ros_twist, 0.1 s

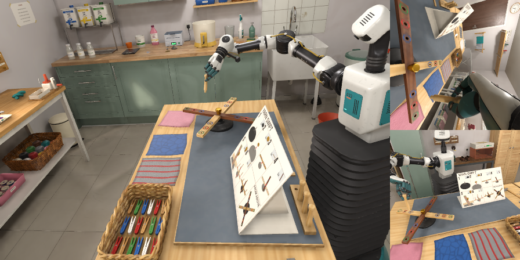R 543 -538 278, 66 -20 -73, 29 96 0, 3, tips 15 34 124, 16 58 126, 7 45 62, -10 43 55, -22 42 51. Base. Camera 923 760 770, -18 -84 -51, -96 27 -10

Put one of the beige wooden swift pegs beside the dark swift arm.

twist: {linear: {x: 0.119, y: -0.054, z: -0.155}, angular: {x: -0.03, y: -0.10, z: -0.58}}
gripper: {position: 0.000}
thumb: {thumb_x: 0.000, thumb_y: 0.000, thumb_z: 0.000}
index: {index_x: 0.000, index_y: 0.000, index_z: 0.000}
middle: {middle_x: 0.000, middle_y: 0.000, middle_z: 0.000}
ring: {ring_x: 0.000, ring_y: 0.000, ring_z: 0.000}
little: {little_x: 0.000, little_y: 0.000, little_z: 0.000}
cmd_vel: {linear: {x: 0.000, y: 0.000}, angular: {z: 0.00}}
